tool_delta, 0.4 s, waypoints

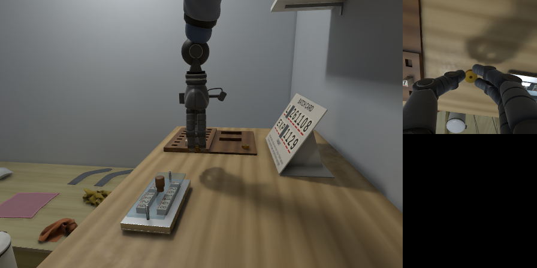R -13 238 736, 1 100 1, -6 1 -100, 15, tips 0 -20 176, 15 14 178, -15 21 178. Base. Camera 1122, 0 27 96, 100 1 0

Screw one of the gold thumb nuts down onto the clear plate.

R464572499500499410486t500508497i500494498m500493498 B500500500
